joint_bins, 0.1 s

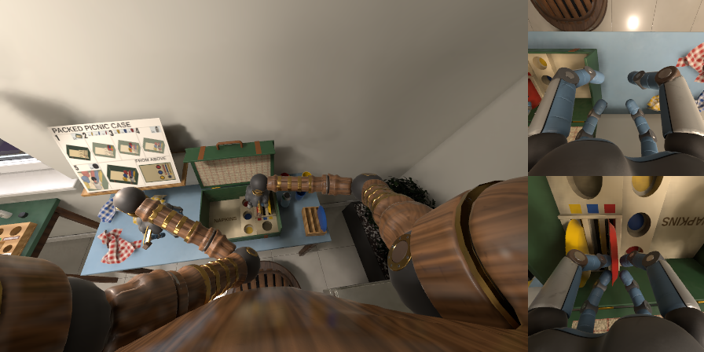R joints 40 49 -114 102 35 -74 32, 537 -21 146, 17 6 -98, 69 70 17, 27, tips 0 -23 178, 23 0 178, 0 23 178, -22 -1 178. L joints 106 -31 -64 134 -31 -115 -105, 389 375 298, 0 0 -100, -71 71 0, 65, tips 0 42 179, 42 0 179, 0 -42 179, -42 0 179. Torso joints 632. Base. Camera 105 -10 1083, 53 -7 -84, -13 -99 0

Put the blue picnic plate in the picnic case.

128 128 128 128 128 128 128 52 128 128 128 128 128 129 128 128 128 128 128 128 128 128 128 128 128 128 128 85 128 128 128 128 128 128 128 128 128 128 128 128 128 128 128 128
